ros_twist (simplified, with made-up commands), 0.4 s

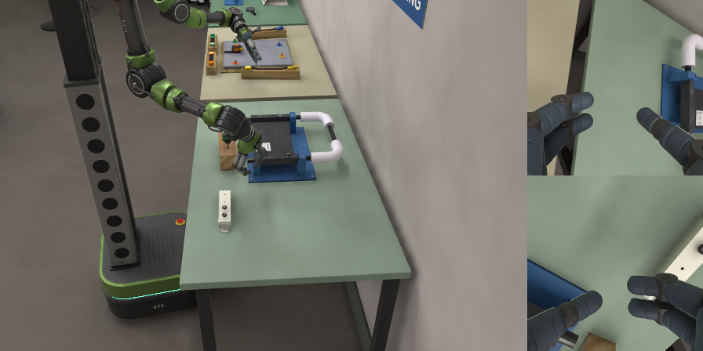R 412 -454 120, 2 1 -100, -88 -47 -3, 21, tips 0 -20 129, 12 19 130, -12 18 131. L 610 324 209, 38 -49 -79, -15 -87 47, 41, tips 0 30 145, 12 -29 146, -12 -29 146. Base. Camera 151 -1790 1049, 18 80 -57, 97 -23 -1

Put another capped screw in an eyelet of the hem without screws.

right_twist: {linear: {x: -0.172, y: -0.111, z: -0.034}, angular: {x: 0.01, y: 0.01, z: -0.24}}
right_gripper: {position: 0.021}
right_thumb: {thumb_x: 0.000, thumb_y: 0.000, thumb_z: 0.000}
right_index: {index_x: 0.000, index_y: 0.000, index_z: 0.000}
right_middle: {middle_x: 0.000, middle_y: 0.000, middle_z: 0.000}
left_twist: {linear: {x: 0.000, y: 0.000, z: 0.000}, angular: {x: 0.00, y: 0.00, z: 0.00}}
left_gripper: {position: 0.042}
left_thumb: {thumb_x: 0.000, thumb_y: 0.000, thumb_z: 0.000}
left_index: {index_x: 0.000, index_y: 0.000, index_z: 0.000}
left_middle: {middle_x: 0.000, middle_y: 0.000, middle_z: 0.000}
cmd_vel: {linear: {x: 0.000, y: 0.000}, angular: {z: 0.000}}
